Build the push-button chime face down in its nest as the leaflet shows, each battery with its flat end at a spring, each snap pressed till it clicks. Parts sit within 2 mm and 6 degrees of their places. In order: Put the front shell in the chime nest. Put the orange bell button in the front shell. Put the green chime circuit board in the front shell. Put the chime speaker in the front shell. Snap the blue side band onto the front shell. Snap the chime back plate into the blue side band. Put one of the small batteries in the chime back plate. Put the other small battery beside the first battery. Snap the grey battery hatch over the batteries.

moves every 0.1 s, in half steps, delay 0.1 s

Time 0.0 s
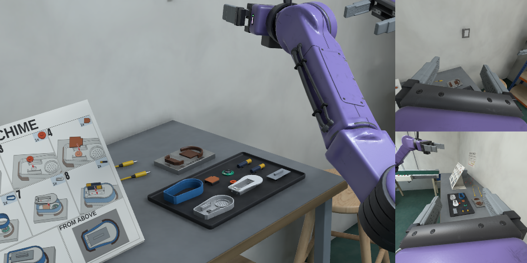C522 R593589637415507447447477582094e714558637 L524565555467508594593517531094e564603434

hold
B501500503
B504500512
B508500526
R496502500 L497502499 B511500539
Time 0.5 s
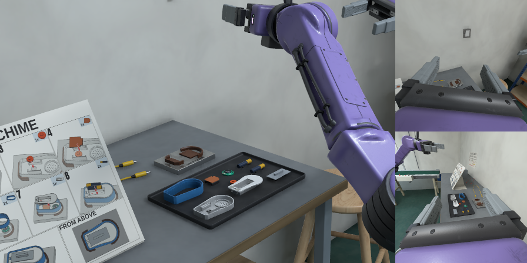C522 R589589636417507445445477580094e709558640 L522565551464508593592517534094e566603432

L495502498 B514501550
R495500498 B518501560
L498500496 B521501568
R497500499 B522501574
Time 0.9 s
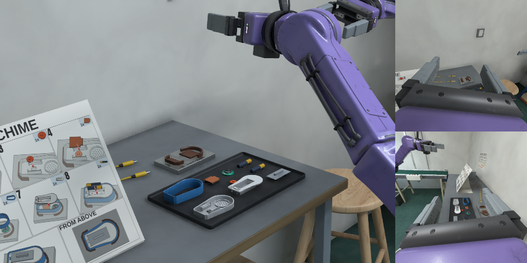C522 R565589626427507432432477570094e683558650 L513565532449508586586517549094e576604421

B523502579
L501500497 B524502581
B524502580
R499500498 B523502577
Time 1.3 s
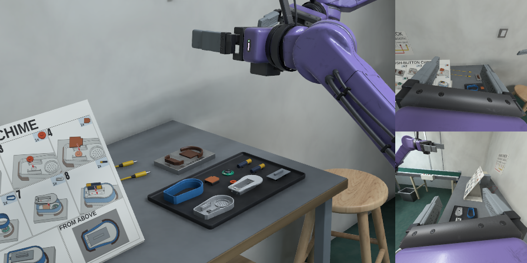C522 R539589610442507419420477555094e655558657 L507565507433508574574517565094e589604413

B522502573
B520501565
B517501556
R503498501 B514501547
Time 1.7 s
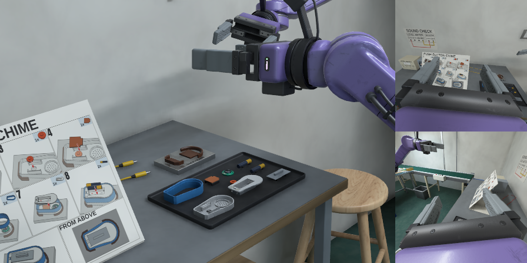C522 R514590586462507408409477536094e613558657 L507565479419508558558517580094e610604404

L501498502 B511501537
R504498503 B507500524
B503500511
R503500505 L500498504
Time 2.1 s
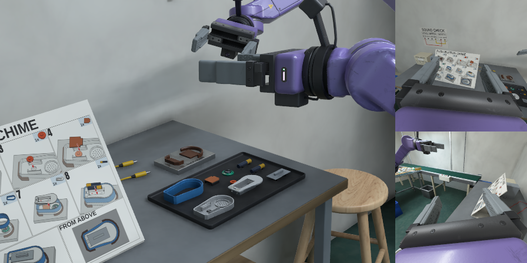C522 R507590577469507405407477529094e601558655 L508565469414508551552517584094e616604403

L503498505
hold
R500500500
hold
